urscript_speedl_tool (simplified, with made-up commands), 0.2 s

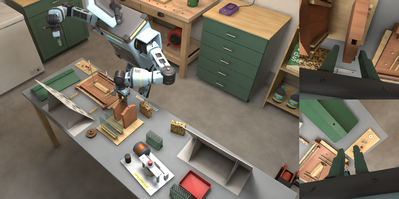R -736 1123 1732, 0 100 0, -26 0 97, 19. L -219 1273 1240, 0 100 0, -74 0 67, 42. Base. Camera 1440, -2 72 70, 100 3 0

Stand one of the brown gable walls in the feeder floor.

right: speedl(in_tool([0.000, 0.000, 0.000, 0.00, 0.00, 0.00]), a=5)
right: rq_move(212)
left: speedl(in_tool([0.000, 0.000, 0.002, 0.00, 0.00, 0.00]), a=5)
left: rq_move(233)
set_base([0.000, 0.000, 0.00])
